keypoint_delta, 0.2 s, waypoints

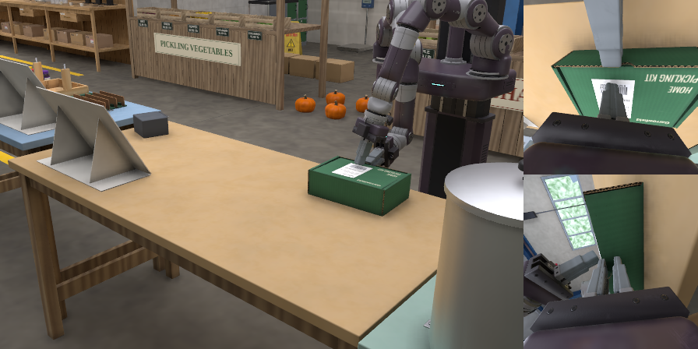R 334 594 1604, -62 20 -76, 13 98 16, 14. L 298 563 1563, -28 96 -5, 57 12 -81, 0. Base. Camera 662, 0 36 93, 100 0 0

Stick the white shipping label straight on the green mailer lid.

R500500499500505502499496500 L500484499503500497498499505 B500500500
